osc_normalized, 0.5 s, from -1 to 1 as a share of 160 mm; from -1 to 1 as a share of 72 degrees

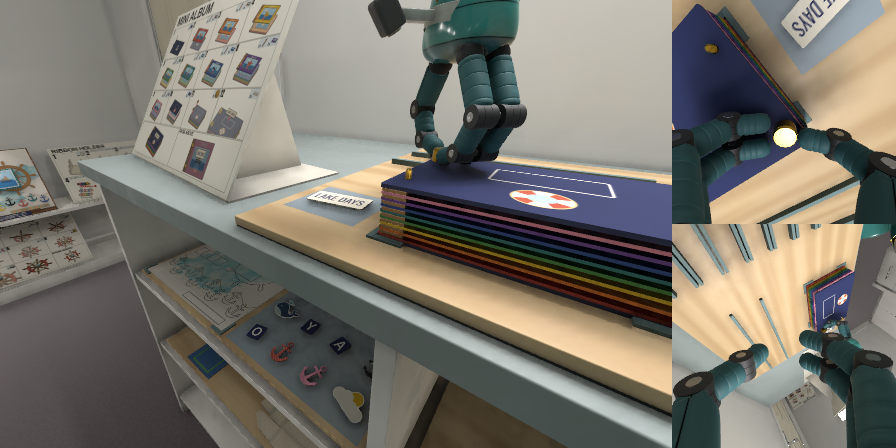R 517 -361 1016, -6 59 -80, -73 52 44, 27, tips 0 -23 145, 12 22 146, -12 21 146. L 475 -19 838, 0 -1 -100, 91 42 0, 21, tips 0 20 129, 12 -19 131, -12 -18 131. Base. Head 13 25. Camera 180 21 897, 88 21 -42, 23 -97 0

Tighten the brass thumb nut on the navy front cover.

[0.000, 0.000, 0.000, 0.000, 0.000, 0.000, 0.57, 0.000, 0.000, 0.000, 0.000, 0.000, 0.000, 0.000, 0.000, 0.000, 0.005, -0.006, 0.000, -0.006, 0.004, 0.730, 0.66, 0.000, 0.000, 0.000, 0.000, 0.000, 0.000, 0.000, 0.000, 0.000, 0.000, 0.000, 0.000, 0.000, 0.000]
